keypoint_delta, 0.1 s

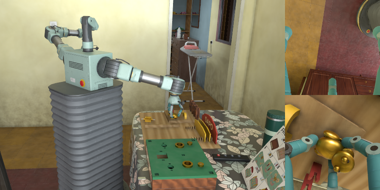R 231 689 1694, 0 100 0, -100 0 -7, 43, tips 0 -37 147, 23 13 146, -22 13 145. L -465 400 2140, 0 100 0, 73 0 -68, 142, tips 0 82 147, 71 -41 147, -71 -41 147. Base. Camera 737, 0 30 95, 100 -1 0

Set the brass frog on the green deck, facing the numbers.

R500488499483501500514501502t500513497i488493495m511493495 L500500500 B500500500
